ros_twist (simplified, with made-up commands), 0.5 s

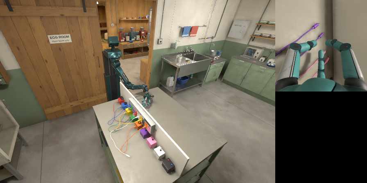R 659 136 919, 57 -59 -57, -43 -81 41, 29, tips 0 -23 152, 20 12 153, -19 11 152. Base. Camera 1648 -585 1943, -71 43 -56, 50 86 3

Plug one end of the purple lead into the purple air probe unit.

twist: {linear: {x: 0.061, y: -0.062, z: -0.025}, angular: {x: 0.00, y: 0.01, z: -0.07}}
gripper: {position: 0.029}
thumb: {thumb_x: 0.000, thumb_y: 0.000, thumb_z: 0.000}
index: {index_x: 0.000, index_y: 0.000, index_z: 0.000}
middle: {middle_x: 0.000, middle_y: 0.000, middle_z: 0.000}
cmd_vel: {linear: {x: 0.000, y: 0.000}, angular: {z: 0.000}}
